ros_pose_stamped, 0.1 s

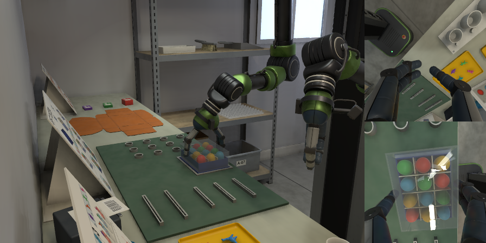R 416 -160 857, 0 -19 -98, -100 0 0, 111, tips 0 -63 145, 12 64 147, -12 64 147. L 378 290 981, 0 0 -100, 77 64 0, 16, tips 0 17 146, 12 -16 146, -12 -16 146. Base. Camera 905 803 1266, -38 -88 -27, -92 40 -2
right_pose: {position: {x: 0.4164, y: -0.1603, z: 0.8568}, orientation: {x: 0.703, y: -0.705, z: 0.067, w: 0.069}}
right_gripper: {position: 0.1105}
right_thumb: {thumb_x: 0.0000, thumb_y: -0.0634, thumb_z: 0.1454}
right_index: {index_x: 0.0115, index_y: 0.0641, index_z: 0.1467}
right_middle: {middle_x: -0.0115, middle_y: 0.0644, middle_z: 0.1468}
left_pose: {position: {x: 0.3782, y: 0.2901, z: 0.9812}, orientation: {x: 0.424, y: 0.906, z: -0.002, w: 0.001}}
left_gripper: {position: 0.0158}
left_thumb: {thumb_x: 0.0000, thumb_y: 0.0171, thumb_z: 0.1456}
left_index: {index_x: 0.0115, index_y: -0.0157, index_z: 0.1464}
left_middle: {middle_x: -0.0115, middle_y: -0.0157, middle_z: 0.1464}
base: {forward: 0.0000, left: 0.0000, turn_left: 0.000}

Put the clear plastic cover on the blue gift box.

right_pose: {position: {x: 0.4160, y: -0.1606, z: 0.8573}, orientation: {x: 0.703, y: -0.705, z: 0.067, w: 0.069}}
right_gripper: {position: 0.1140}
right_thumb: {thumb_x: 0.0000, thumb_y: -0.0658, thumb_z: 0.1454}
right_index: {index_x: 0.0115, index_y: 0.0666, index_z: 0.1466}
right_middle: {middle_x: -0.0115, middle_y: 0.0668, middle_z: 0.1468}
left_pose: {position: {x: 0.3785, y: 0.2901, z: 0.9811}, orientation: {x: 0.424, y: 0.906, z: -0.002, w: 0.001}}
left_gripper: {position: 0.0154}
left_thumb: {thumb_x: 0.0000, thumb_y: 0.0171, thumb_z: 0.1457}
left_index: {index_x: 0.0115, index_y: -0.0158, index_z: 0.1463}
left_middle: {middle_x: -0.0115, middle_y: -0.0158, middle_z: 0.1463}
base: {forward: 0.0000, left: 0.0001, turn_left: 0.000}
